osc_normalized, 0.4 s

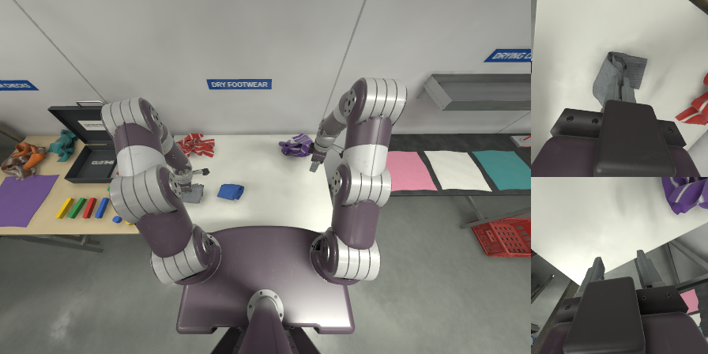R 471 -226 1013, 1 0 -100, 94 -35 1, 60. L 372 368 941, 1 27 -96, 97 22 7, 8. Base. Head 0 60. Camera 10 1 1691, 50 0 -87, 0 -100 0

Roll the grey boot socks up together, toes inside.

[-0.005, 0.001, 0.003, 0.000, 0.000, 0.000, -0.28, -0.262, -0.034, -0.026, -0.084, -0.313, -0.024, 0.83, 0.000, 0.000, 0.000, 0.000, 0.000]
